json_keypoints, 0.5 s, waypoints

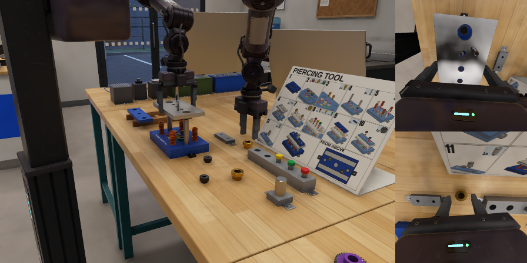R 498 -190 54, 0 0 -100, -4 -100 0, 48. L 318 -23 141, 0 0 -100, 99 -17 0, 108. Base. Camera -219 -888 403, 55 77 -33, 81 -58 -1
{"right": {"points": [497.7, -190.0, 174.5, 499.3, -155.7, 54.5, 496.6, -224.0, 54.4]}, "left": {"points": [318.3, -22.4, 260.8, 381.0, -33.6, 140.7, 255.0, -11.9, 141.0]}, "base": [0.0, 0.0, 0.000]}

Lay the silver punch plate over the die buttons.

{"right": {"points": [497.2, -187.8, 174.4, 498.8, -153.6, 54.5, 496.1, -221.9, 54.4]}, "left": {"points": [317.8, -20.2, 263.2, 372.7, -30.2, 143.1, 262.3, -11.3, 143.2]}, "base": [-0.1, 0.0, 0.000]}
